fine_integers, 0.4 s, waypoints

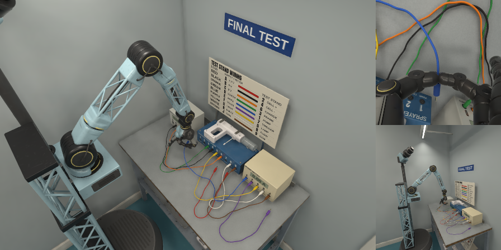R 621 -50 103, 0 5 -100, -43 90 5, 0, tips 0 -12 158, 30 100 175, 0 8 160, -30 99 175. Camera -34 -911 1326, 45 56 -69, 76 -65 -4
62101,-4968,10305,-6828,30565,791,0,0,-1160,15817,3034,9994,17459,0,847,16026,-3034,9899,17498

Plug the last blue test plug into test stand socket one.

66762,-2562,6781,-263,31182,1099,9,0,-441,15358,3034,9986,17465,0,-321,15345,-3034,9883,17508
